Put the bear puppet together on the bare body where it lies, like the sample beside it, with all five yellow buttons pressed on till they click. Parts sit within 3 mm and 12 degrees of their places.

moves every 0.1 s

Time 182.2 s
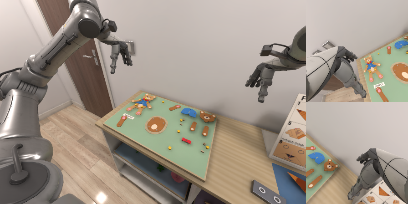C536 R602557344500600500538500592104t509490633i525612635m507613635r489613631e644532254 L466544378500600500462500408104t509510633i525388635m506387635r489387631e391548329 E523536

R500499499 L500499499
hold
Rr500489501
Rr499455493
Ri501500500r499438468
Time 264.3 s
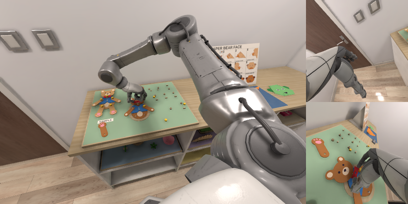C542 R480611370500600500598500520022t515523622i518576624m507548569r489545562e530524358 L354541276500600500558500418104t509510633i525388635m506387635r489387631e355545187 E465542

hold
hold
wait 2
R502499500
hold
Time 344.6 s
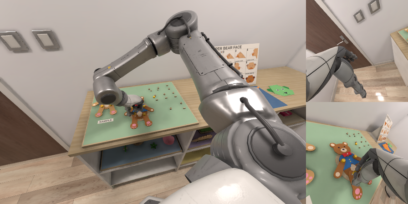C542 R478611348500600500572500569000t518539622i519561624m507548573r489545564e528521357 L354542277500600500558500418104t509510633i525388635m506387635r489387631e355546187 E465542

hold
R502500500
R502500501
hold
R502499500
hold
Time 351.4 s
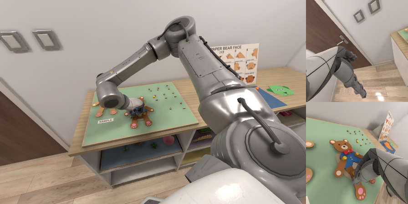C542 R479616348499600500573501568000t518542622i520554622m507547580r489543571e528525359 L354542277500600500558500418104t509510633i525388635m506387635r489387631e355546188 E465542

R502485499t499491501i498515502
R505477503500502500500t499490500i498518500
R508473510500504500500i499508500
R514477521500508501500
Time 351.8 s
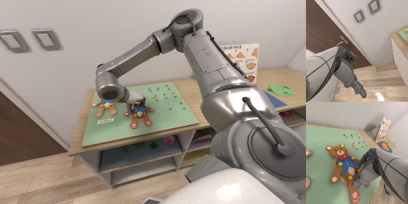C542 R481607351499600500576501565012t517532622i518572623m507547581r489543571e532520358 L354542277500600500558500418104t509510633i525388635m506387635r489387631e355546187 E465542

R521485533500512501500e528492500
R527492544500516500500i500499500
R532497551500518499500
R534499553500519499500
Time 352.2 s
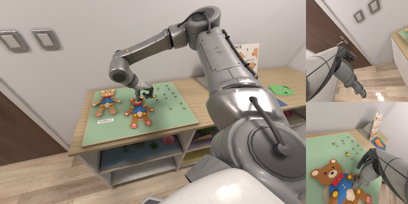C542 R492604370499600499589501546012t516531622i518571624m507547581r489543571e545519358 L354542277500600500558500418104t509510633i525388635m506387635r489387631e355546187 E465542

R533500550500519500500
R529502544501516500500
R524506536501513499500
R517509526501508499500
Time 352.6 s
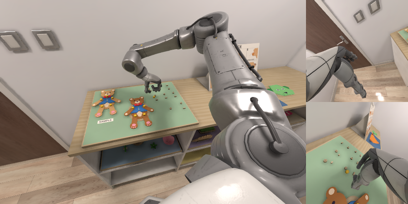C542 R502605386500600499596501527012t516531622i518571624m507547581r489543571e553522359 L354541277500600500558500418104t509510633i525388635m506387635r489387631e355546187 E465542

R510510517501504500500
R506508508501502500500
R503503502
hold
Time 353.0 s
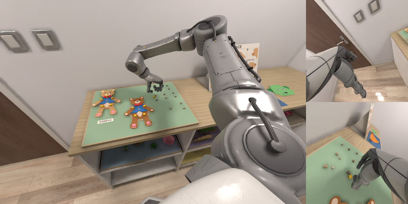C542 R505609390500600500597500523012t516531622i518571624m507547581r489543571e554524359 L354541277500600500558500418104t509510633i525388635m506387635r489387631e355546187 E465542

hold
hold
hold
R499500499
hold
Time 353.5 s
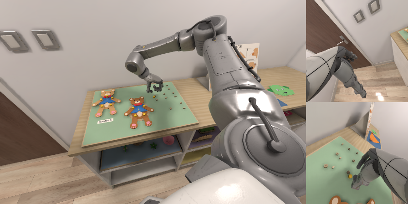C542 R505609390500600500597500523012t516531622i518571624m507547581r489543571e554524359 L354541277500600500558500418104t509510633i525388635m506387635r489387631e355546187 E465542

hold
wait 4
R501504499t500503500i500497500
R501509499i500498499m500500499r500500499
R501512499t501505499i501496499m500500496r500500497
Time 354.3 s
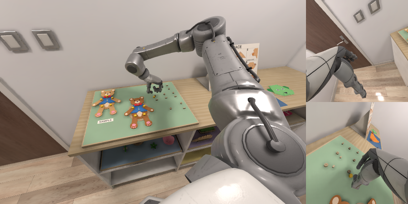C542 R505611390500600500597500523009t517533622i518569623m507547580r489543571e553525360 L354541277500600500558500418104t509510633i525388635m506387635r489387631e355546187 E465542

R501512500t500501500i500498500m499500500r500500501e493506502
R501512500t500502500i500498500m500500501r500500501e493503501
R500511499t500499501i500500501m500500502e493506502
R500510499t500499500
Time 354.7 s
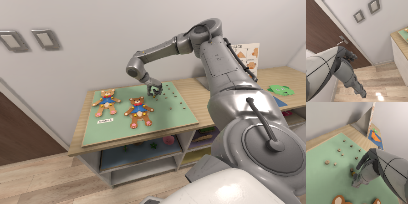C542 R505616390500600500597500523006t517535622i518568623m507547580r489543571e552527360 L354541277500600500558500418104t509510633i525388635m506387635r489387631e355545187 E465542

R501508499
R501505499
hold
hold
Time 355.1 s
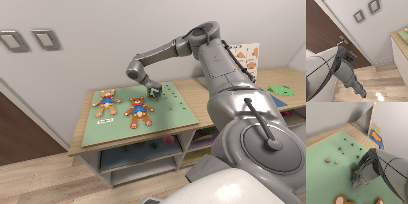C542 R505619390500600500597500523007t517534622i518568624m507547580r489543571e551529361 L354542277500600500558500418104t509510633i525388635m506387635r489387631e355546187 E465542

Rt500501500i500498500
Rt501504500i501495500
Ri501495500
Rt501505500i500494500
Rt501504500i500495500
